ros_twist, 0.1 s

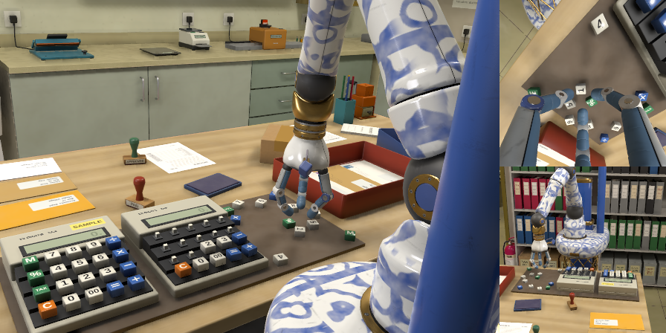R 456 -99 70, 0 1 -100, 92 38 1, 31, tips 0 -24 146, 21 11 146, -20 12 146. Base. Camera -241 437 487, 80 -48 -36, -49 -87 6

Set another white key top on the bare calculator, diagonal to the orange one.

twist: {linear: {x: 0.001, y: 0.001, z: -0.083}, angular: {x: 0.00, y: 0.00, z: 0.00}}
gripper: {position: 0.031}
thumb: {thumb_x: 0.000, thumb_y: 0.000, thumb_z: 0.000}
index: {index_x: 0.000, index_y: 0.000, index_z: 0.000}
middle: {middle_x: 0.000, middle_y: 0.000, middle_z: 0.000}
cmd_vel: {linear: {x: 0.000, y: 0.000}, angular: {z: 0.00}}
